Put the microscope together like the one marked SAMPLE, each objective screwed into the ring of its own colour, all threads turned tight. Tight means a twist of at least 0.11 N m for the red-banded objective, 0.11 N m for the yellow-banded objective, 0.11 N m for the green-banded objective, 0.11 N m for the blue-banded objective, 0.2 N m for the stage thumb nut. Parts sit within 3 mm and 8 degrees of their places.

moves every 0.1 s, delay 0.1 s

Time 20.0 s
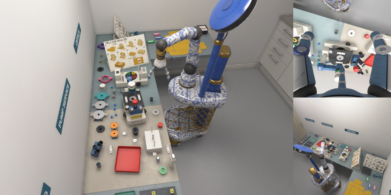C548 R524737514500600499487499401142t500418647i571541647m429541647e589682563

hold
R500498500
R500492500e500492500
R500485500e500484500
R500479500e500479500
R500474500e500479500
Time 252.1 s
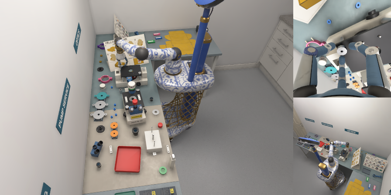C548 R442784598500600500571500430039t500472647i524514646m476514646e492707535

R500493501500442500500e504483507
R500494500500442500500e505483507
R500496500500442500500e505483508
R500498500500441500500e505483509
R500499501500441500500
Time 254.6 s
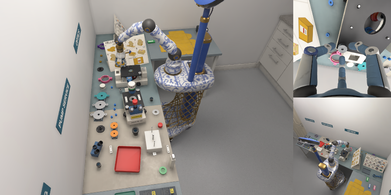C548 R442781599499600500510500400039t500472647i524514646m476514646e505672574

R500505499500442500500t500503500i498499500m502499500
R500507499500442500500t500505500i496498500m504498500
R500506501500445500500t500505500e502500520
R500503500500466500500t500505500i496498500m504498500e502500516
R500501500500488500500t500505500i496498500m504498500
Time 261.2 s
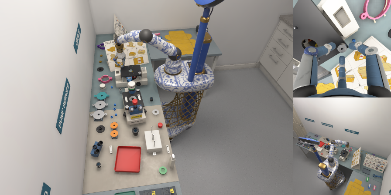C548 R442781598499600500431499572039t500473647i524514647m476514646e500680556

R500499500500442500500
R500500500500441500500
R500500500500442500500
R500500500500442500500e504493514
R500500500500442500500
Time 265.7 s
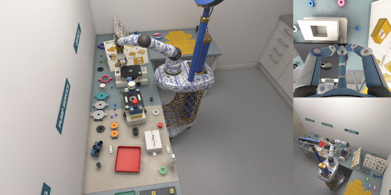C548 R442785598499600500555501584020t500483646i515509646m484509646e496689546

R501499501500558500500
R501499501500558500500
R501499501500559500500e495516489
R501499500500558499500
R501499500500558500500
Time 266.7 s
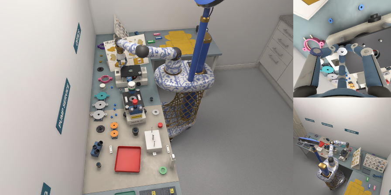C548 R442784598499600500575501433023t500481647i516509647m482510647e493703537

Rt500499499i501501499m499500499
Rt500498499i502501499m498501499
Rt500491499i507504499m493504499
Rt500493500i506503500m493504500
Rm496503501
Rm499501501
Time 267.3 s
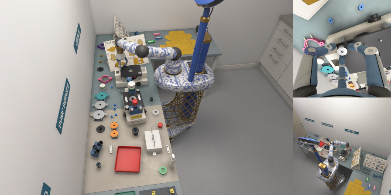C548 R442784598499600500575501434039t500473646i523513646m475514647e493703537

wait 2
R501497500500476499500
R501494500500451499500e504487506
R501493500500443500500e505484508
R500493500499442500500e505482510
R500495500500441500500e505482511
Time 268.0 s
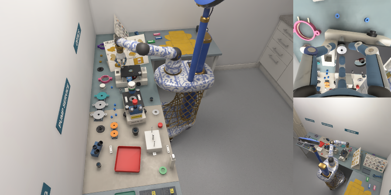C548 R442783598500600500599501485039t500473646i524513646m476514647e494698539

R500499500500442500500e505484511
R500500500500442500500
R500499501500441500500
R500499500499442500500e505485513
R500500500499442500500
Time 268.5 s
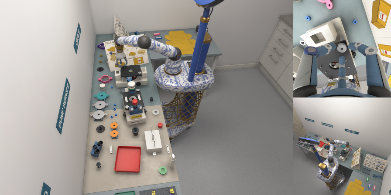C548 R442781598500600500549500587039t500473646i524513646m476514647e498687547

R500500500500441500500
R500499501500441500500
R500499500500442500500e505488515
R500500500500442500500
R501500500499442500500
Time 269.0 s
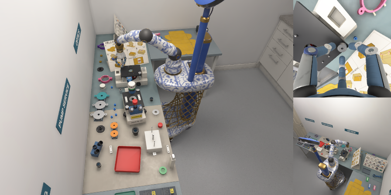C548 R442781598500600500454500589039t500473646i524513646m476514647e500681554

R500500500499442500500e504490517
R500499500500442500500
R500499500500441500500
R500500500500442500500
R500500500499441500500e503495515
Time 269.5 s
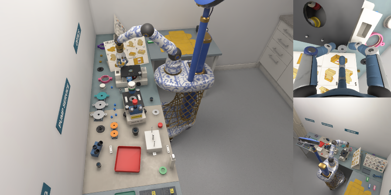C548 R442781598499600500401499489039t500473646i524513646m476514647e503675566

R500500500500442500500
R500500500500442500500
R500499500500441500500
R500499500500441500500
R501500500500442500500
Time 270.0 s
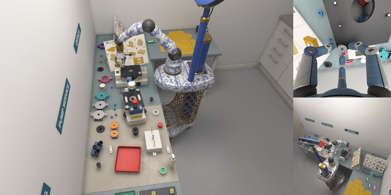C548 R442781598499600500454500411039t500473646i524513646m476514647e504673572

R500500500499441500500e502498513
R500503500499441500500
R500506500500441500500t500502500i498499500m502498500
R500507501500441500500t500504500i496498500m504497500
R501506500500445500500m504497500
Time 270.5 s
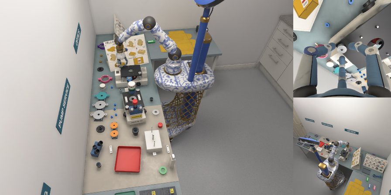C548 R442783598500600500567500426037t500474646i523513646m476513647e505672582

R500503500500467500500t500504500i496498500m505498500e502500515
R500501500500488500500t500504500i496498500m505498500
Rt500504500m505498500
Rt500504500i496498500m505497500
R500500500500505501500t500499500i496498500m500500499
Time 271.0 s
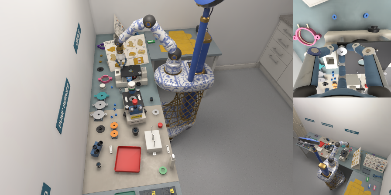C548 R442785598500600500591500459026t500479646i518510646m482511647e505672586

R500500500500525500500t500501500i499499500m502498499
R500500500500546500500t500509496i489494494m513492493
R500500500500556500500t500518491i479488486m524486486
R500500500500557500500t500523487i472485480m529483479
R500499500500557500500t500522488i473486481m528483480
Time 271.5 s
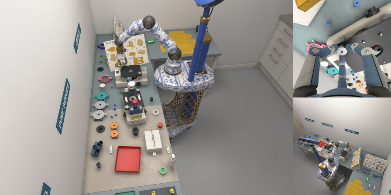C548 R442785598499600500554500416021t500481646i516508646m484510646e505672583

R500499500501558500500t500521489e497502481
R500499500501558500500
R500499500500558500500
R501499501500557500500
R501499501500557499500e496505482
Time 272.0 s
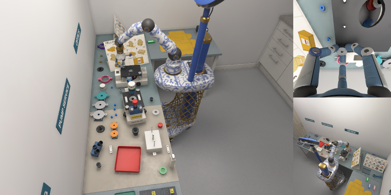C548 R442785598499600500441499419020t500482645i516508645m485510646e503674572

R501499500500558500500
R501499500500558500500m526481481
R501499500500557500500
R500499500500558499500
R501499501500559500500e495510481
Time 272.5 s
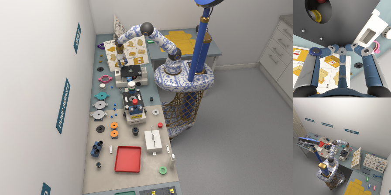C548 R442785598499600500400499502020t500482645i516508645m485510646e501676565

R501499501500558500500
R501499500500557500500i472487482
R501499500500558500500
R501499500501558500500
R501499500501558499500e494514481
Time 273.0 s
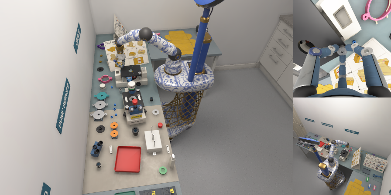C548 R442785598499600499456500590020t500482646i516508646m485510646e499681556

R501499501500557500500
R501499501500558500500
R501499500500558500500e495516484
R501499500500559500500
R501499500500558500500
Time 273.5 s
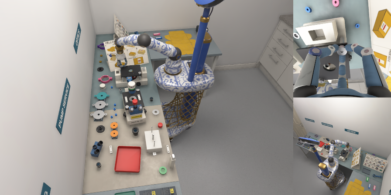C548 R442785598499600500567501574020t500482646i516508646m485509646e496691545

R501499500500558500500
R501499500501558499500e496517487
R501499500501558499500
R500499500500558500500e496517489
R500499500500554500500t500516492i479491488m521486487
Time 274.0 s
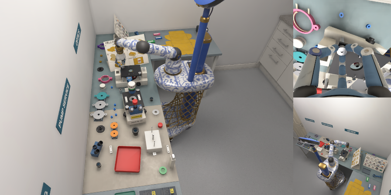C548 R442785598500600500599500485020t500482646i515508646m485509646e494697540

R501499500500534500500t500506498i492497497m507495497
R501499500500513500500t500499500i500501500m499499500
Rt500499500i500501500m498499500
Rt500499499i500502499m498499499
Rt500499499i501502499m498500499
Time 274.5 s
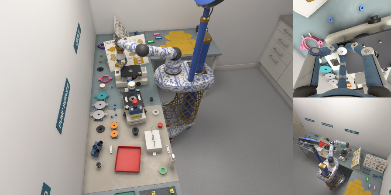C548 R442785598500600500578500438024t500479647i518508646m483511647e493701538

Rt500495500i505504500m494502500
Rt500493500i506505500m492503500
Ri505504501m494502501
Rt500498500m497501500
hold
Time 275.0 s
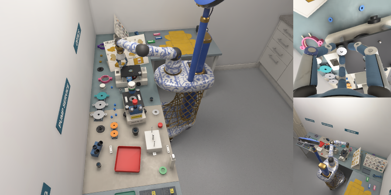C548 R442785598500600500578500438039t500472646i523513646m476514647e493701538

hold
R499497501500480500500
R499494501501460500500e503489505
R500493501501452500500e505486505
R500493500500452500500e505485507
R500499500500452500500e504487509
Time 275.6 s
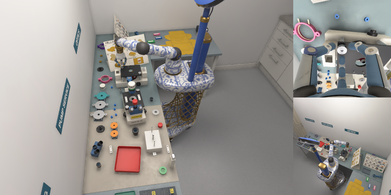C548 R442783598499600501599501489039t500473646i524514647m476514646e495695540

R500504500500452500500t500502500i498499500m502499500
R500506499500452500500t500504500i496498500m504498500
R500506500500455500500
R500503500500472500500t500504500i496498500m504498500e500496505
R500501500500490500500t500504500i496497500m504498500
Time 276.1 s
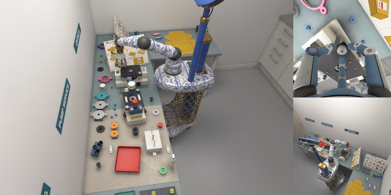C548 R442785598499600501574500567032t500476646i520512647m479512646e496690545

Rt500504500i496497500m504498500
Rt500504500i496497500m504498500
Rt500504500i498499500m500500501
R500499500500502500500t500504498i493496497m507496497
R501500501500512500500t500514493i481489488m520489488
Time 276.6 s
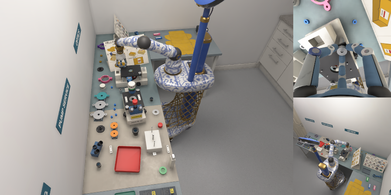C548 R442785598499600501572500570024t500480647i517510647m482511647e496690545

R501500501500523500500t500519490i475486483m526485483
R500499500500523500500t500519490m524486484
R500499500500517500500i475489484
R500499501500514500500t500521488i471488481m524482482
R500499501500513500500t500523486i467488478m526479479
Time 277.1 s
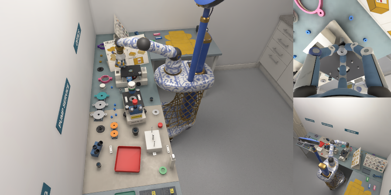C548 R442785598499600500590500543020t500482646i517506646m486512645e495693543

R500499501500513500500t500525485i465487476m527477477
R500498501500513500500i465488475
R500498501500513500500m527476476
R500499501500513500500
R500498501500513500500e499506495
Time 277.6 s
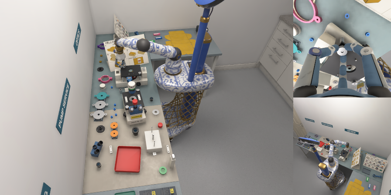C548 R442785598499600500597500522019t500482645i517505645m486512645e495694542

R500498501500513500500i465489475m526475476
R500499501500513500500
R500498501500514500500
R500498501500514500500i464490475m525474476
R500498501500513500500
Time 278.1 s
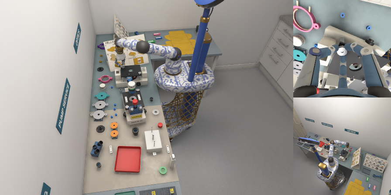C548 R442785598500600500600500496019t500482645i517505645m486512645e494697541

R500498501500513500500
R500499501500514500500i464491475m525472476
R500499500501514501500
R500498499500513501500t501524485i465493476m525471475
R500498499500508500500i466495478m525470475
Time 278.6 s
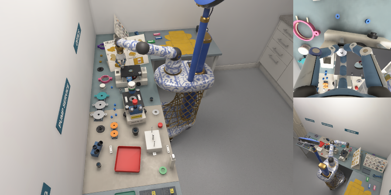C548 R442785599499600501596501472019t500483645i515504645m486513646e494698540

hold
R499498498500501500500i466497478m524468474
hold
R499499498500501500500t501524485i466498478m524467474
R499499498500506500500
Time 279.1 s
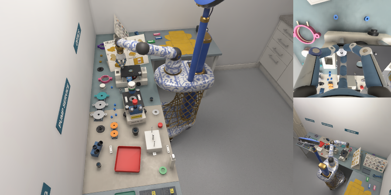C548 R442785599499600500594501467018t500483645i514504645m485514646e494699540

R499498498500512500500t501524486i466499479m524466474
R499498498500515500500
R499499498500516501500t501524485i466500479m523465473e499506495
R499499498500511501500
Rt501524485i466501480m523464473
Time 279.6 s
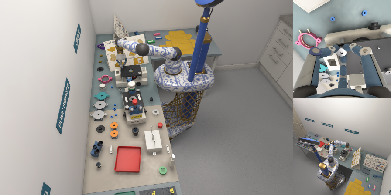C548 R443785599499600501585501447018t500483645i514504645m486514646e493701538

hold
Rt501524485i466503480m522463472
Rt501520489i471502485m524470476
Rt500508497i490498496m510487494
Rt500499500i500499500m500500501
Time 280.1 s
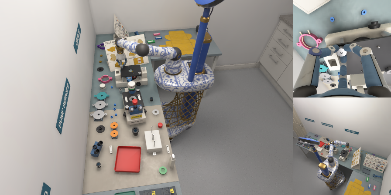C548 R442785599499600501585501447019t500482645i515505645m486514646e493701538

Rt500499500i501500500m499500500
Rt500499499i500501499m497500499
Rt500498499i500502499m497500499
Rt500495500i503504499m495500500
Rt500494501i505508500m494499501
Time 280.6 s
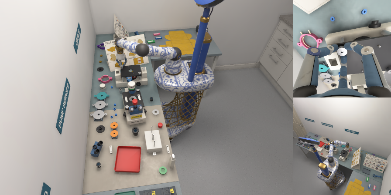C548 R442785598499600501584501446027t500479645i519505645m483516646e493701538

Ri506509501
Ri504506501m497499500
Rt500499501i501502501m498499500
Rt500499501
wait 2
R500484499t500497500i502501500m497501500
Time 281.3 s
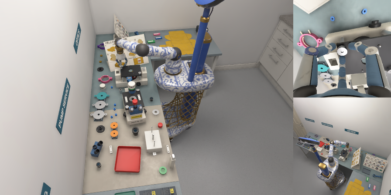C548 R442785598499600500584501446037t500474647i523513646m477514646e493701538

R501469495500499500500t500492500i507504500m493504500
R507459484500495500500t500487500i512507500m488506500
R514457472500489499500t500486500i512508500m488507500
R520461461500480499500e538475478
R524468454500471499500e545475476
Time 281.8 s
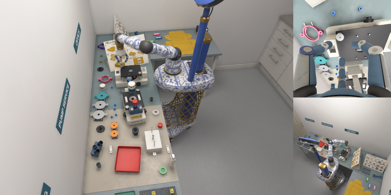C548 R446767589499600501590501457064t500459647i534520647m466520646e507689531

R526474451500464499500i502501500m498501500e550474480
R528477449500460499500e553474485
R529481449500457499500e553476491
R530483448500455499500
R530485449500455499500
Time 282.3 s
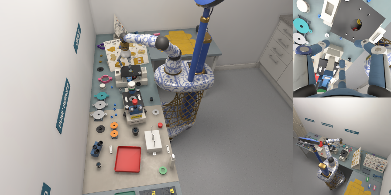C548 R461754563498600501597501526070t500457647i537522646m463521646e536675524

R530487450500455498500
R529489451500454498500
R530490452499454499500
R531492453499455499500
R532494454500456499500
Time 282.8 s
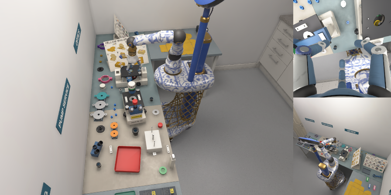C548 R475748539499600500552500585070t500457647i537522646m463521646e555667529

R532498454500456499500
R534502454499455499500
R534507456499456499500
R534512457499456499500
R534520458500455499500
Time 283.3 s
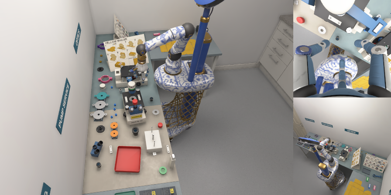C548 R495749511499600500464499593070t500457647i537522646m463521646e569662540

R533528461500456499500e502502498
R530537467499457499500e500505491
R527545472499458499500e498507485
R523551479499461499500e495510480
R519556485499463499500e492514476
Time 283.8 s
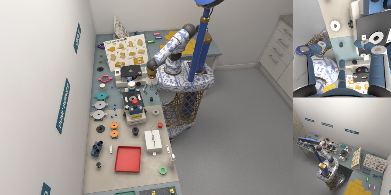C548 R512768493500600501407499537070t500457647i537522646m463521646e569666533

R514559492499468499500e489516474
R510560497499474500500e486519473
R507556501499484500500e486520474
R505549504499493500500e486520476
R503534504e488514484
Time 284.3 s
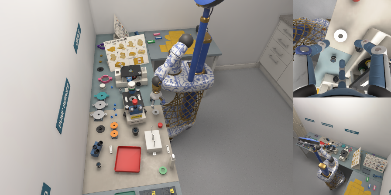C548 R519798489500600501400500490070t500457647i537522646m463521646e563676519

R501520503e492509491
R500512503e494506494
R500510502e495505495
R500506501e497503497
Re498501499
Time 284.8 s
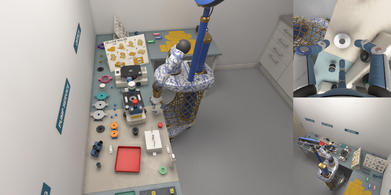C548 R520808490500600500401500490070t500457647i537522646m463521646e560679515

hold
hold
R501510499499500499500
R501519498
R500522499
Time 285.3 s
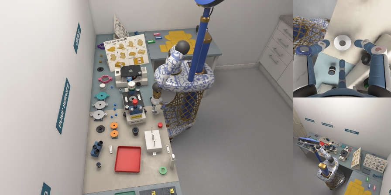C548 R520811490500600499400500490070t500457647i537522646m463521646e559680514

R500521500
R500516500
R500512500
R500506500
Re503503498
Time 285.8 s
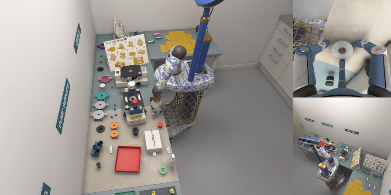C548 R520821490500600499401500490070t500457647i537522646m463521646e554687509

R500500500
Rt500503500i498499500m502499500
Rt500505500i496498500m504498500
Rt500505500
Rt500505500i496497500m504498500
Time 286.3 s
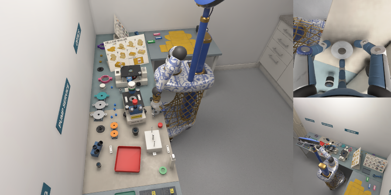C548 R520821490500600499401500490063t500461647i534520647m466520646e555687509

Rt500505500i496497500m504498500
Rt500505500i496497500m504498500
Rt500505500i496498500m504497500
Rt500505500i496498500m504497500
Rt500502500i499499500m501499500
Rt500505498i493496498m506496498
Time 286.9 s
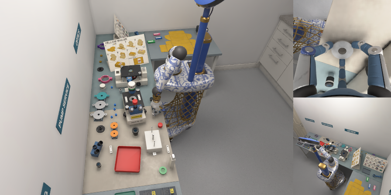C548 R520821490500600499401500490053t500466647i530517647m469518647e555687509

Rt500509497i488493496m512493496
Rt500512496i485491495m515491495
Ri486492495
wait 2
R500488500
R499475498
R497460495
R494448491500502500500
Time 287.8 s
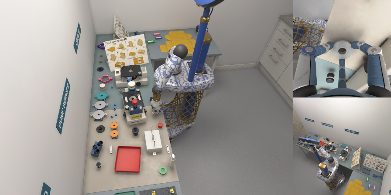C548 R520813489500600499401500490051t500467647i529517646m470517646e559681514

R492442491501505500500
R491440493501508500500
R489438496500511501500e514479526
R488438499500512500500e511481526
R487438502501513500500
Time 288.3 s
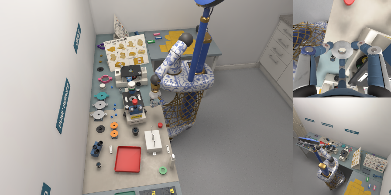C548 R515781486500600498400500503051t500467647i529517646m470517646e566668528

R484440507501514500500
R481442514501515500500
R477445521501516500500
R474452529501516500500e494488525
R471460537501516500500e493490524
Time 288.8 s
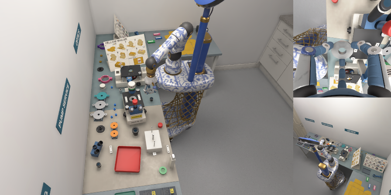C548 R506753492500600499404501528051t500467647i529517646m470517646e565661541

R468469544501516500500e490490523
R466479549501516500500e489492520
R466490552501516500500e489494516
R468498554501515501500e489496512
R469504555501515501500
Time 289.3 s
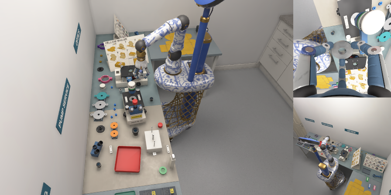C548 R490739516500600499416501554051t500467647i529517646m470517646e559656553

R470509556501515500500
R473513556501514500500
R475516556501514501500
R477518556500514501500
R478521555500513501500
